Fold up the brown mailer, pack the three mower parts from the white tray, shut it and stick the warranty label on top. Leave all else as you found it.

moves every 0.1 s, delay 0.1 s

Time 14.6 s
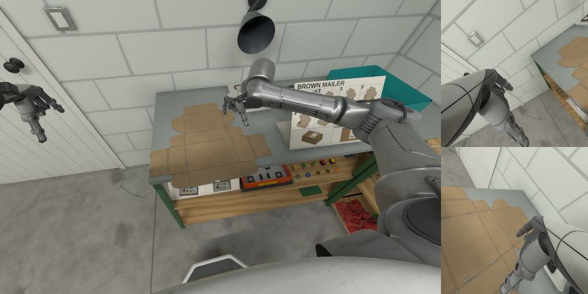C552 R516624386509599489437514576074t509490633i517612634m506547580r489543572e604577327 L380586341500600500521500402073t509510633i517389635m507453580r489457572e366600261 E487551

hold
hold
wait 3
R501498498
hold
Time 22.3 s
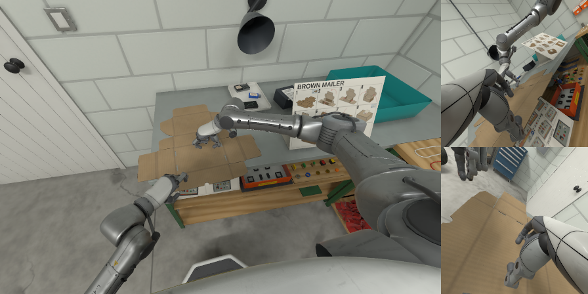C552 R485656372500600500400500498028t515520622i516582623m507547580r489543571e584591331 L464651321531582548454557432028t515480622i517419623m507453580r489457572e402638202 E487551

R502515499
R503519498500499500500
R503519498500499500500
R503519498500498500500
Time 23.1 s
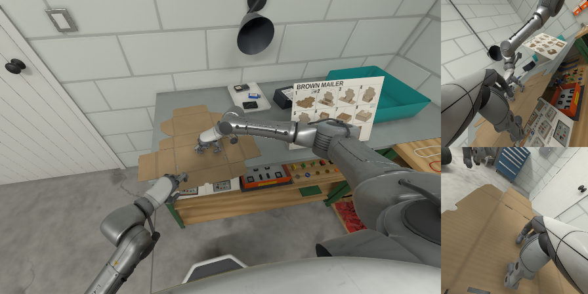C551 R486666373499600500400499495029t515519620i517581621m507547580r489543571e582596331 L464651322531582548454557432028t515480622i517419623m507453580r489457572e401639204 E487551

Rt500500503i500500503
R503512499t500501503 L501502501500499500500
R503511499t500501504i500501504 L506514506500496499500
R504510498 L512528512500492499500
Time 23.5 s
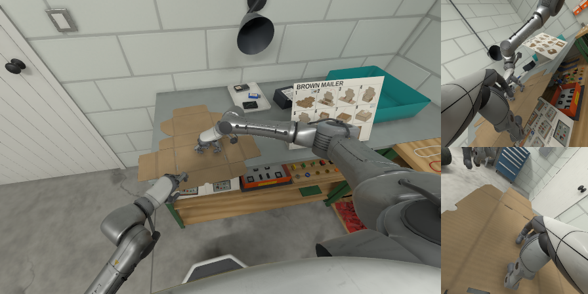C551 R486666373499600500400499495029t515519621i517581622m507547580r489543571e582596331 L464652323531582548455557431028t515480622i517419623m507453580r489457572e405640203 E487551

Ri499501503 L514533515500490500500
L512530517500491500500
Ri500501503 L505519519500494500500
L499506520
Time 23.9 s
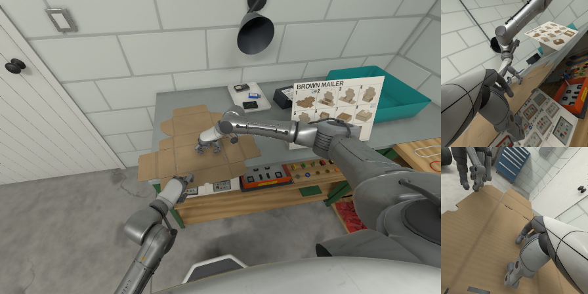C552 R486665373499600500400499495028t515521622i516582623m507547580r489543571e582596331 L469665329526582551465558426028t515480622i517419623m507453580r489457572e423645204 E487551

L497489516500500501500
Rt500499502 L497476510500502501500e493502515
L497470510501503500500e487501518
Rt499498502 L497470514501504500500t500498500e481499524
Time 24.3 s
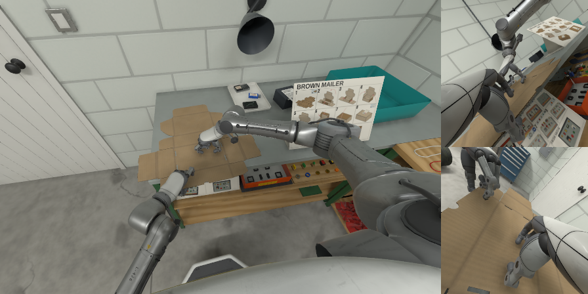C552 R486665373498600500400499495027t515521622i516582624m507547580r489543571e583595331 L468658336526582551464558427031t514483623i517419623m507453580r489457572e421646211 E487551

Ri499501502 L495472520500504500500e478497532
L494476524500504500500t501495499e476495536
L493481528500504500500t501494499e475493538
L492488530500504500500t501493499e476491538
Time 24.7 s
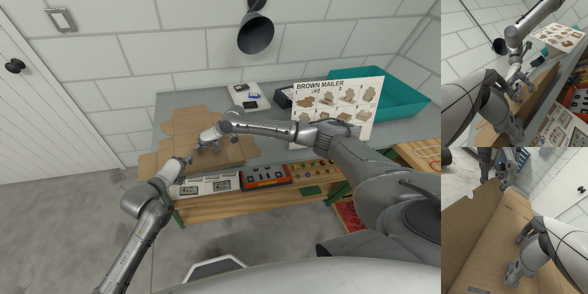C552 R486665373499600500400499495028t515521622i516581624m507547580r489543571e583595331 L466649345529582550460558429031t514483622i517419623m507453580r489457572e412644224 E487551

L492495532500504500500e477490537
Rt499497502 L493499531500504500500t501493499e479489534
Ri499502501 L495500520e487492522
L496501504501502501500t501495500e490495506
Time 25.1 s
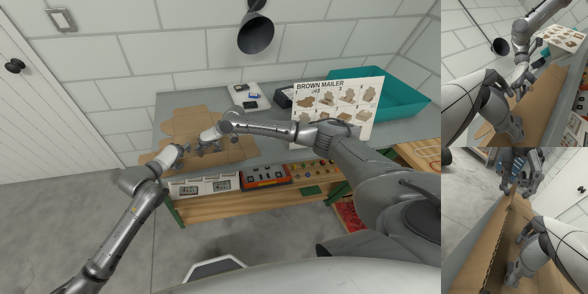C552 R486665372499600500400499495028t515520622i516581624m507547580r489543571e583595330 L464647356531582548457557431027t515479621i517419623m507453580r489457572e405640237 E487551

L492501480501507500500e469488489
L485503461500513500500e444475479
Rt499496502 L476511456500514500500t500501501e432463477
L471517462500513500500t500502501e431453484
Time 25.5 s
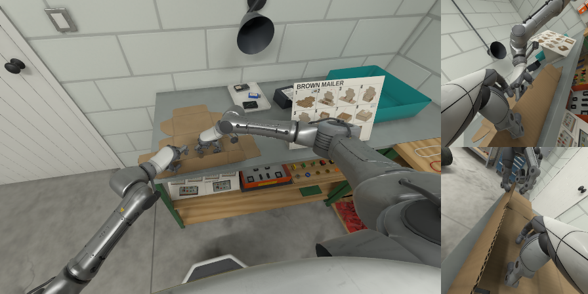C552 R486665372499600500400499494028t515521622i516582623m507547580r489543571e583595330 L460648345536582545448558437024t515476622i517419623m507453580r489457572e386631230 E487551

L471512479499510500500t500502500e441451500
Rt499496502 L475501498499507499500t500503500e454454516
L486491516e473468527
L496486528t500502500e490484532
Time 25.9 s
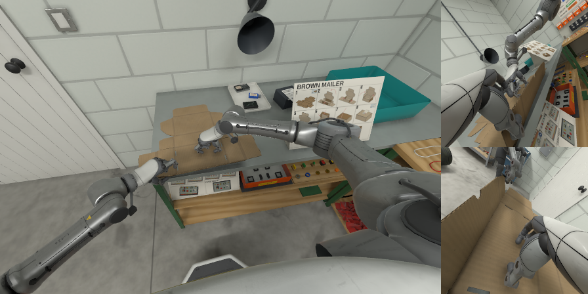C552 R486665373499600500400499495028t515520622i516581623m507547580r489543571e583595330 L449651339542581540441558444027t515479622i517419623m507453580r489457572e368615234 E487551

L508486532t500501500e505498533
L517488530e515508530
L527492521t500499500e523518522
L533496511e529525513
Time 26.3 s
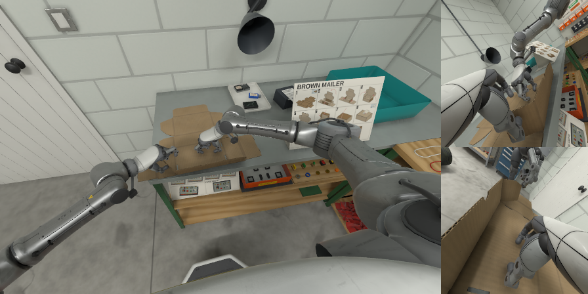C552 R486665372499600500400499495028t515520622i517581623m507547580r489543571e583595330 L455646352543582539441558444030t514482622i517419623m507453580r489457572e373617245 E487551

L536500499e532529503
Rt499496503 L535505490t501497500e532528494
L531510482e529526486
L525513479e524521482
